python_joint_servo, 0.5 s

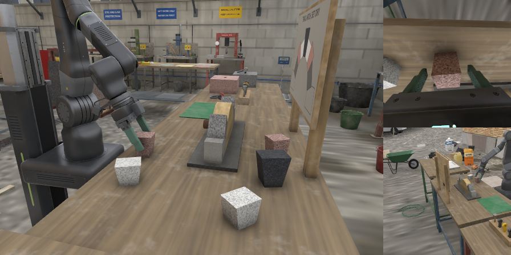R joints 24 9 118 24 31 -46, 374 -149 44, 46 4 -89, -7 100 0, 88. Torso joints 329. Base. Camera 654 -828 333, -18 93 -32, 98 19 1
arm.servo_j([0.410, 0.149, 2.062, 0.426, 0.545, -0.804])
arm.gripper.move(0.088)
torso.move(0.329)
base.move(0.000, 0.000, 0.000)

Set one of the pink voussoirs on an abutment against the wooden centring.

arm.servo_j([0.409, 0.175, 2.066, 0.448, 0.516, -0.829])
arm.gripper.move(0.048)
